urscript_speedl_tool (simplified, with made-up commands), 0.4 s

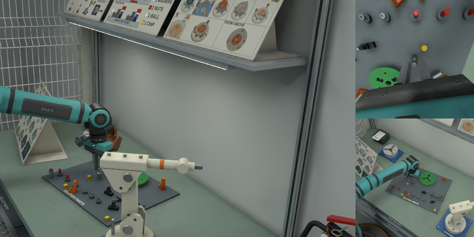R -284 740 1482, 0 100 0, -82 0 58, 23. Base. Camera 797, 1 33 94, 100 -4 0

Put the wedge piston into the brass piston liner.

speedl(in_tool([0.001, 0.000, 0.000, 0.00, -0.02, 0.02]), a=5)
rq_move(246)
set_base([0.000, 0.000, 0.000])
